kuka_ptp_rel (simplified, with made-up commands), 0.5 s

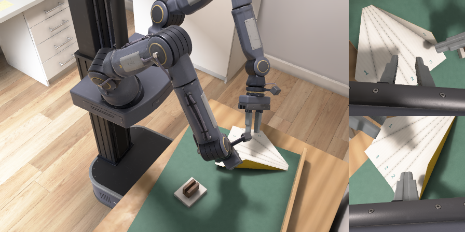R joints -7 51 -31 92 59 54 71, 535 -161 80, 15 63 -76, 81 -52 -26, 0. L joints -18 53 -7 94 61 22 105, 555 -50 105, 28 -61 -74, -58 -72 37, 30. Torso joints 541. Base. Camera 687 -889 1039, -32 60 -74, 87 49 1

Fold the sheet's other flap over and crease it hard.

R: PTP_REL {A1 0.63, A2 -3.49, A3 4.94, A4 7.55, A5 2.57, A6 -7.06, A7 -18.82}
L: PTP_REL {A1 -2.09, A2 -0.55, A3 -6.53, A4 -0.70, A5 2.49, A6 3.04, A7 17.48}
SET_base({forward 0.2, left 0.1, turn_left 0.04})
